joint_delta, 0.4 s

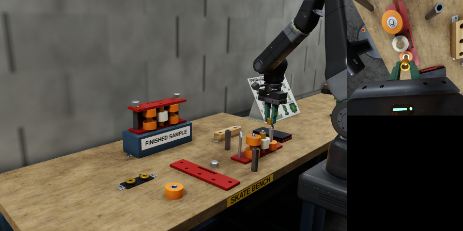R joints 6 26 109 1 46 -84, 416 -102 138, 0 1 -100, 98 -22 0, 24. Torso joints 510. Base. Camera -263 1031 504, 72 -64 -26, -67 -74 -1

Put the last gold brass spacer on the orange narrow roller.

R520505497494498484476 B500500500
